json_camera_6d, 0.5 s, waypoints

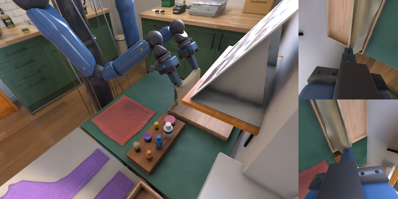R 134 -73 718, 51 82 27, 60 -11 -79, 3. L 249 -176 827, 50 82 28, -61 11 78, 2. Base. Camera 608, -7 -73 -68
{"right": {"position": [0.134, -0.073, 0.718], "rotation": [0.613, -0.566, 0.552, 0.604, -0.114, -0.789], "gripper": 0.003}, "left": {"position": [0.249, -0.176, 0.827], "rotation": [-0.613, 0.558, -0.559, -0.613, 0.109, 0.782], "gripper": 0.002}, "base": [0.000, 0.000, 0.000]}

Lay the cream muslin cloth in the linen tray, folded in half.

{"right": {"position": [0.147, -0.065, 0.712], "rotation": [0.612, -0.569, 0.550, 0.598, -0.122, -0.792], "gripper": 0.006}, "left": {"position": [0.262, -0.168, 0.822], "rotation": [-0.610, 0.563, -0.558, -0.605, 0.125, 0.786], "gripper": 0.000}, "base": [0.000, 0.000, 0.000]}
